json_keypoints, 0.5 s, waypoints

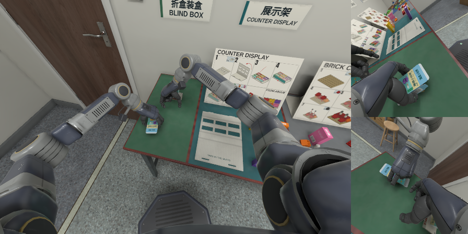R 557 -66 96, -18 -13 -97, 28 94 -18, 44, tips 15 6 124, 15 87 125, 6 44 74, -10 41 66, -21 39 60. L 501 47 30, -1 5 -100, 17 98 4, 51, tips 15 -14 124, 24 -79 126, 6 -80 125, -10 -43 56, -22 -42 51. Base. Camera 108 -12 614, 58 -10 -81, -16 -99 0
{"right": {"points": [578.9, -49.6, 213.0, 548.4, -96.0, 101.9, 566.1, -35.4, 90.3], "thumb": [15.2, 6.2, 124.5], "index": [15.3, 87.0, 125.3], "middle": [6.2, 43.8, 74.1], "ring": [-9.7, 40.5, 66.4], "little": [-21.4, 39.1, 60.1]}, "left": {"points": [502.8, 41.0, 149.8, 507.2, 81.5, 31.5, 495.0, 11.8, 28.4], "thumb": [14.7, -13.9, 124.4], "index": [23.9, -79.5, 125.6], "middle": [6.2, -80.2, 125.1], "ring": [-9.9, -42.8, 55.5], "little": [-21.9, -42.0, 50.5]}, "base": [0.0, 0.0, 0.000]}

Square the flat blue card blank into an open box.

{"right": {"points": [581.9, -0.9, 149.7, 552.6, -47.0, 38.1, 570.5, 13.8, 26.8], "index": [15.3, 87.9, 125.2], "middle": [6.1, 43.1, 74.4], "ring": [-9.8, 39.7, 66.6], "little": [-21.2, 38.9, 60.5]}, "left": {"points": [502.7, 41.3, 147.1, 506.1, 74.9, 28.5, 496.3, 19.0, 26.0], "thumb": [14.7, -28.0, 122.4], "index": [23.6, -73.2, 125.2], "middle": [5.8, -74.0, 124.0], "ring": [-10.1, -42.2, 56.1], "little": [-21.2, -41.3, 51.2]}, "base": [-0.5, -0.5, 0.000]}
